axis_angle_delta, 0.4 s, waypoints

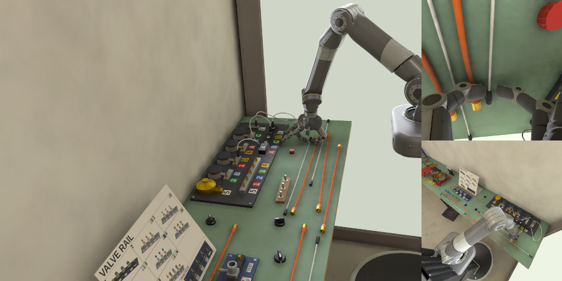R 512 -314 9, 9 -24 -97, 99 -4 10, 15, tips 0 -22 155, 30 123 158, 0 17 158, -30 122 160. Base. Camera 273 1548 1019, 33 -82 -46, -94 -32 -12

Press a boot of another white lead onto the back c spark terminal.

position: -0.5 -2.2 -0.3; rotation: 0.11 0.99 0.03 1.3; gripper: 2.3; thumb: 0.0 -0.3 0.4; index: 0.0 0.1 -0.1; middle: 0.0 0.5 0.2; ring: 0.0 0.4 -0.3
base: 0.0 0.0 0.1
